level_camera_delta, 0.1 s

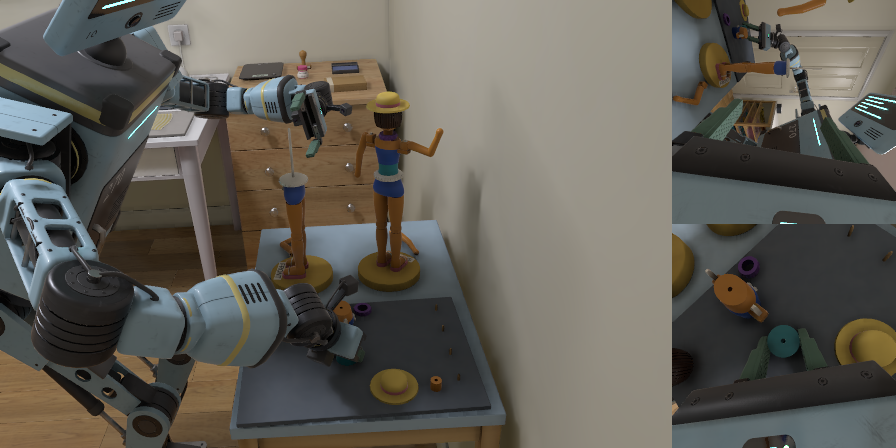R -16 714 816, 29 80 52, 88 0 -48, 40. L -100 498 1342, -15 6 -99, -22 -97 -3, 110. Base. Camera 741, -2 49 87, 100 5 0

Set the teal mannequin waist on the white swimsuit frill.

R500490500500500500498 L500500500
